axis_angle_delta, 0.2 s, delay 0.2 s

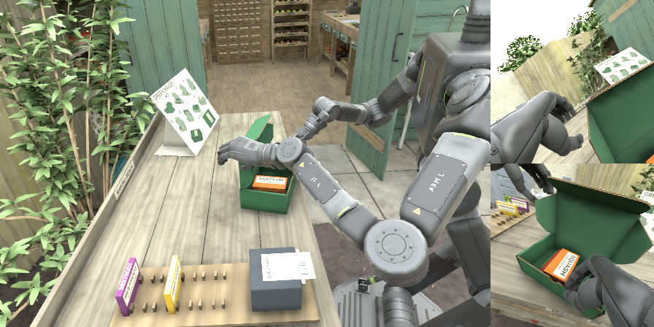R 408 -34 938, -7 42 -91, 98 19 1, 2, tips 16 35 124, 21 53 125, 6 52 125, -12 49 121, -28 51 109. L 547 160 1055, 53 -31 -79, -80 10 -59, 36, tips 15 -21 124, 21 -72 125, 3 -72 125, -13 -73 122, -27 -75 110. Base. Camera 264 904 1519, 28 -81 -51, -96 -29 -5

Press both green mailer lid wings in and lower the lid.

right position: -0.1 -5.8 5.7; rotation: -0.03 -0.97 -0.23 11.0; gripper: 3.4; thumb: -0.1 -1.5 0.0; index: 0.0 1.8 0.0; middle: -0.1 1.8 0.0; ring: 0.0 2.0 0.1; little: -0.1 2.1 0.1
left position: 0.0 0.0 0.0; gripper: 3.6; thumb: 0.0 0.0 0.0; middle: 0.1 -0.1 -0.1; ring: 0.0 0.0 0.0; little: 0.0 0.0 0.0
base: 0.0 0.0 0.0
